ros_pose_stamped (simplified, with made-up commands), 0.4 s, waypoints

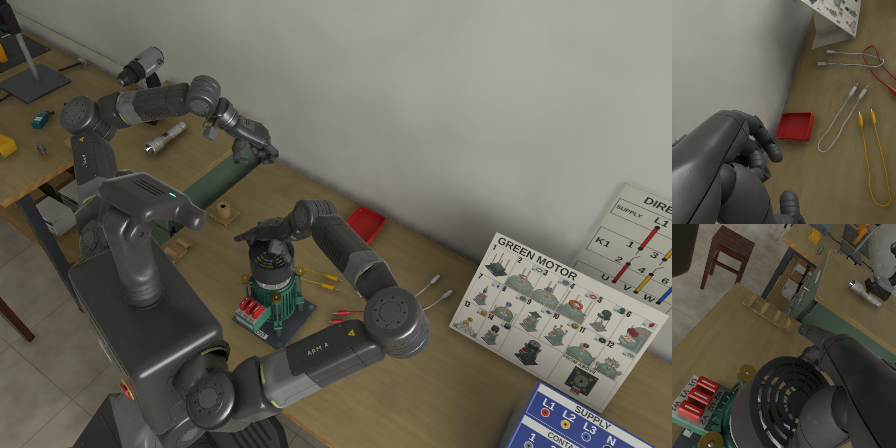R 307 42 266, -10 -3 -99, -25 97 0, 96, tips 0 -6 122, 26 138 103, 4 112 125, -13 111 120, -36 120 89. L 421 254 350, -1 0 -100, -82 57 0, 18, tips 17 -24 106, 17 -70 108, 6 -44 74, -10 -40 66, -21 -39 60. Base. Camera -84 -583 1225, 46 48 -75, 76 -65 5
right_pose: {position: {x: 0.3067, y: 0.0419, z: 0.2663}, orientation: {x: 0.125, y: -0.991, z: 0.009, w: 0.051}}
right_gripper: {position: 0.0960}
right_thumb: {thumb_x: -0.0001, thumb_y: -0.0057, thumb_z: 0.1219}
right_index: {index_x: 0.0261, index_y: 0.1383, index_z: 0.1032}
right_middle: {middle_x: 0.0037, middle_y: 0.1120, middle_z: 0.1254}
right_ring: {ring_x: -0.0135, ring_y: 0.1113, ring_z: 0.1204}
right_little: {little_x: -0.0363, little_y: 0.1205, little_z: 0.0889}
left_pose: {position: {x: 0.4207, y: 0.2540, z: 0.3501}, orientation: {x: 0.463, y: -0.886, z: 0.000, w: 0.003}}
left_gripper: {position: 0.0178}
left_thumb: {thumb_x: 0.0169, thumb_y: -0.0240, thumb_z: 0.1060}
left_index: {index_x: 0.0170, index_y: -0.0700, index_z: 0.1081}
left_middle: {middle_x: 0.0064, middle_y: -0.0437, middle_z: 0.0740}
left_ring: {ring_x: -0.0099, ring_y: -0.0401, ring_z: 0.0660}
left_little: {little_x: -0.0211, little_y: -0.0389, little_z: 0.0597}
base: {forward: 0.0000, left: 0.0000, turn_left: 0.000}

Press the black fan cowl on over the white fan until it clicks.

right_pose: {position: {x: 0.3067, y: 0.0403, z: 0.2604}, orientation: {x: 0.123, y: -0.991, z: 0.007, w: 0.049}}
right_thumb: {thumb_x: -0.0009, thumb_y: 0.0124, thumb_z: 0.1248}
right_index: {index_x: 0.0261, index_y: 0.1385, index_z: 0.1035}
right_middle: {middle_x: 0.0032, middle_y: 0.1028, middle_z: 0.1270}
right_ring: {ring_x: -0.0121, ring_y: 0.1011, ring_z: 0.1235}
right_little: {little_x: -0.0368, little_y: 0.1217, little_z: 0.0867}
left_pose: {position: {x: 0.4203, y: 0.2536, z: 0.3505}, orientation: {x: 0.463, y: -0.886, z: 0.000, w: 0.003}}
left_gripper: {position: 0.0179}
left_thumb: {thumb_x: 0.0166, thumb_y: -0.0240, thumb_z: 0.1065}
left_index: {index_x: 0.0169, index_y: -0.0701, index_z: 0.1085}
left_middle: {middle_x: 0.0064, middle_y: -0.0437, middle_z: 0.0741}
left_ring: {ring_x: -0.0100, ring_y: -0.0403, ring_z: 0.0660}
left_little: {little_x: -0.0210, little_y: -0.0391, little_z: 0.0591}
base: {forward: -0.0002, left: -0.0001, turn_left: 0.000}
